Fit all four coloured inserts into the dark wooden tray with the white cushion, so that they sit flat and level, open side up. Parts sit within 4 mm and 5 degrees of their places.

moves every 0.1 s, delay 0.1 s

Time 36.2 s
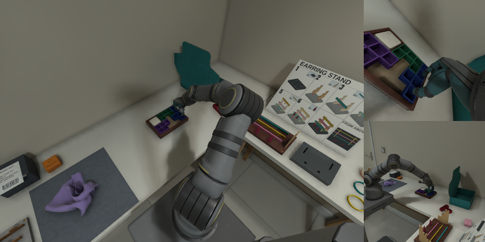C550 R495661411500600499437500578022t513515605i513563606m506536562e536572332

R539488473500516500500t500505500i500496500
R554495468500522500500t500501500i500498500
R563498467500526500500t500505499i500494499
R567500475500529500500t500501500i500499500
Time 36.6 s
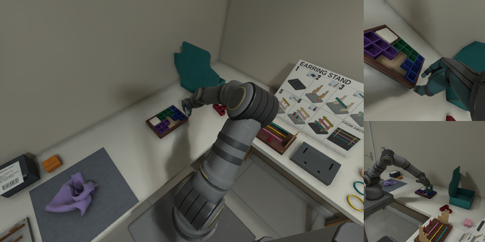C550 R507657403499600500451500587016t513519605i513558606m506536562e538564323

R567500484499530499500t500502500
R565500498499530499500
R563500509499530499500
R561500523500530499500
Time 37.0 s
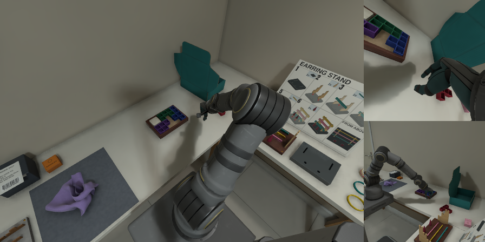C550 R529657399499600499482500598013t513521605i513557606m506536562e538559315

R559500534500530499500
R554502546501529499500
R550505554501528499500
R540510552501523499500
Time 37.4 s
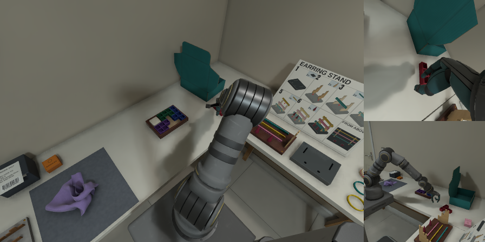C550 R547657409499600500515501599013t513521605i513557606m506536562e533561322

R529514544500518499500
R516514530500511499500
R507511517
R502507508
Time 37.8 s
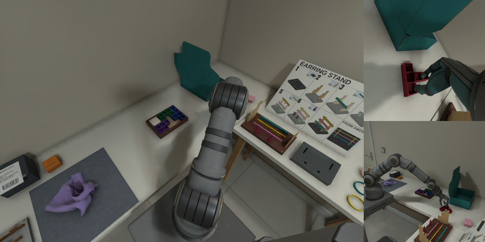C550 R557661422499600499534501594013t513521605i513557606m506536562e528571334

hold
hold
hold
hold
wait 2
